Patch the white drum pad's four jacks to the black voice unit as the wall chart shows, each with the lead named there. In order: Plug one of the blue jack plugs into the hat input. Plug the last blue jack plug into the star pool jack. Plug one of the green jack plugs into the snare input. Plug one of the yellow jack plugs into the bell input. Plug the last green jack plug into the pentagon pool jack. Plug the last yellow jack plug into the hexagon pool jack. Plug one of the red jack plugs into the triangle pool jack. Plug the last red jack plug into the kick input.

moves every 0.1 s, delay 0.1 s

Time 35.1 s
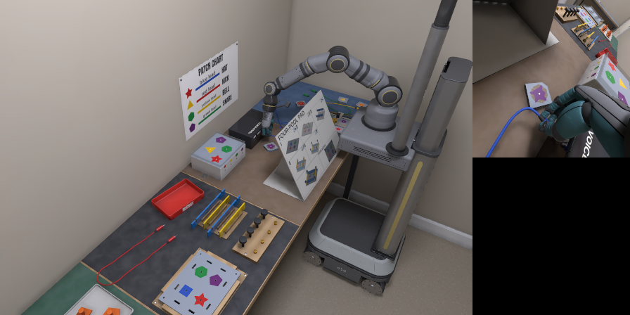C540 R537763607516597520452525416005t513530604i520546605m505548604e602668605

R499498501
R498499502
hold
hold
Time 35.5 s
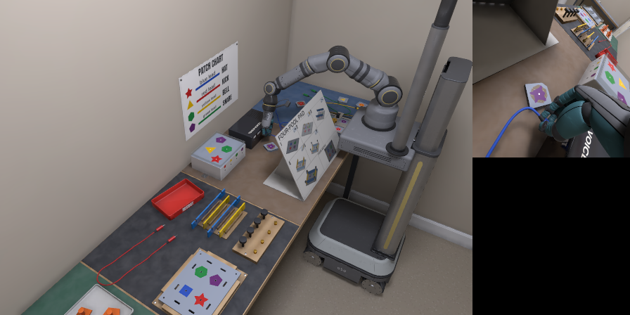C540 R537762607516597520452525416005t513530604i520546605m505548604e602667605

R499500502
hold
R500499502
R501498502
hold
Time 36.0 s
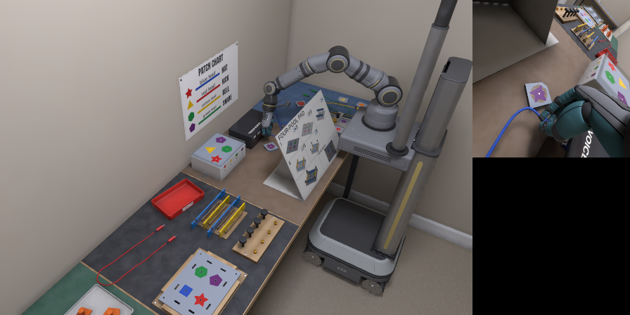C540 R537763608516597520452525416005t513530604i520546605m505548604e602668605

R502499502
hold
R501499502
R500499502
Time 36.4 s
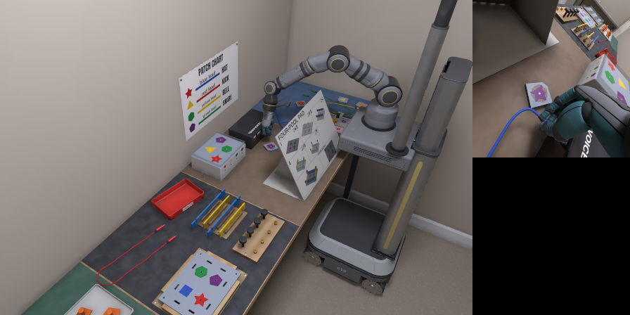C540 R537762608516597520452525416005t512530604i520546605m505548605e603667605

R499499502
Rt503522491m499488495
hold
R499500502
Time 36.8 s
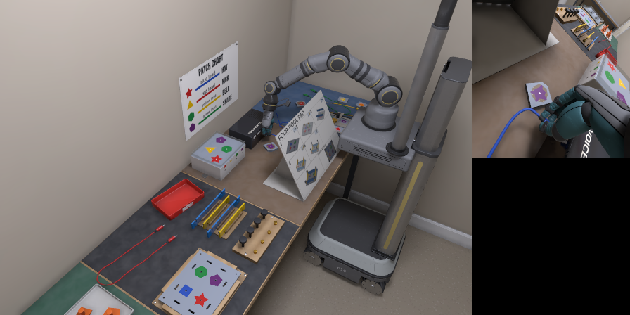C540 R537762608516597520452525416005t512530604i520546605m505548605e603667605

R500500502
R501500503
R502500503
R502501502
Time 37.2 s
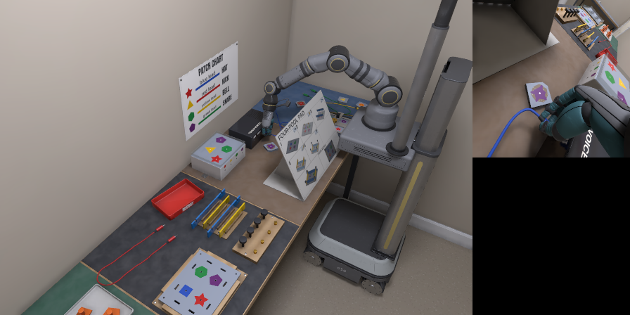C540 R537762608516597520452525416004t512530604i520546605m503548606e603667605

R502501502
Rt504521491m501487493
R500500502
hold
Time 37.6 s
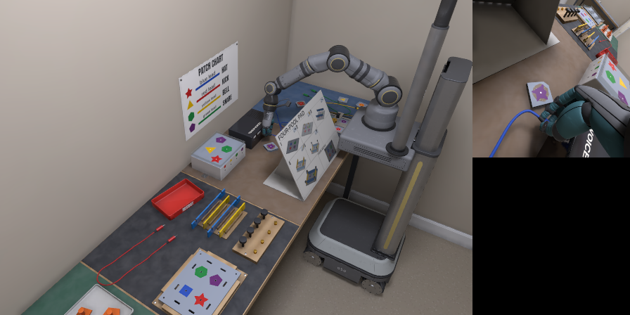C540 R538763608516597520452525416004t512530604i520546605m504548606e603667606

hold
R499500502
hold
R499499502
hold
R500500501
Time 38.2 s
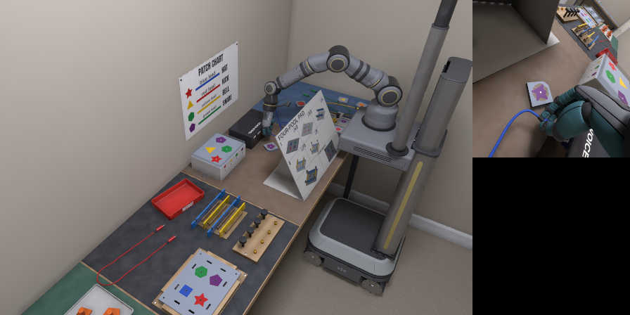C540 R538763608516597520453525416004t513530604i520546605m505548606e602667606

R501501501
R501502501
hold
R501501499
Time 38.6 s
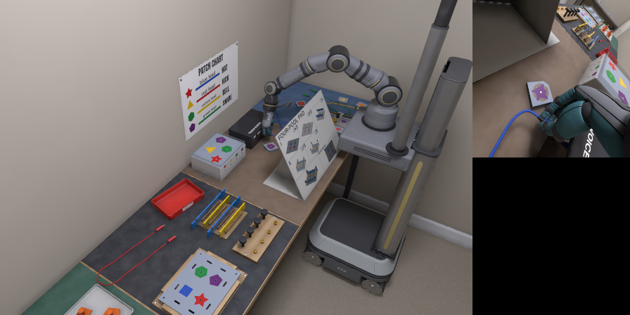C540 R538763608516597520452525416004t513530604i520546605m505548606e603667606

R501501500
R500501501
R499500502
R498500502
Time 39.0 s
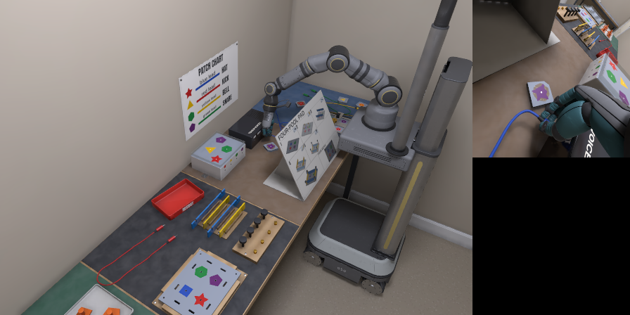C540 R538764608516597520452525416004t513530604i520546605m505548605e602667606

hold
R499499503
R499499502
R500499501
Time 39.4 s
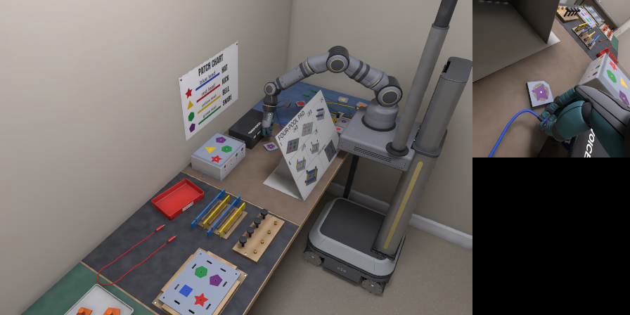C540 R538764608516597520453525416004t513530604i520546605m505548605e602668606

R500500500t503521491m499487492
hold
R500500499
R500499499
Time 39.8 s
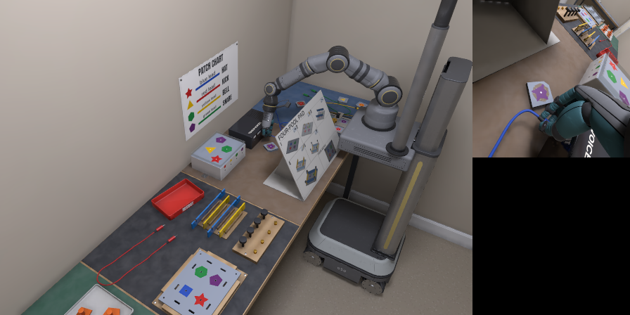C540 R538764608516597520452525416004t513530604i520546605m503548605e602668606

R499499500
R499500501t502522490m502489495
hold
hold
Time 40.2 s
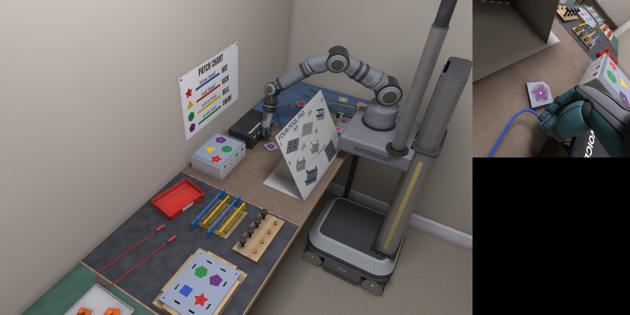C540 R537764608516597520452525416004t513530604i520546605m505548605e602668606

R499499501
hold
R499499502t501516495i498491497m497492497
Rt501518493i498490496m497491496
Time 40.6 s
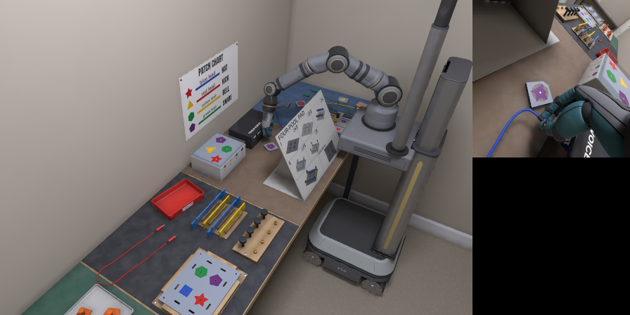C540 R537764608516597520452525416004t514530604i520546605m507548605e602668606

R498500503t501520492i498489495m498490495
Rt501522490i497487494m499488494
hold
R497499503i497488495
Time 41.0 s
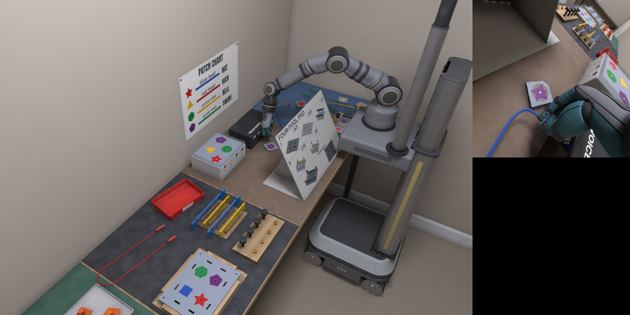C540 R537764608516597520453525416004t514530604i520546605m505548605e602668606

Rt501521491
R498499503
R499499503500500500500
hold
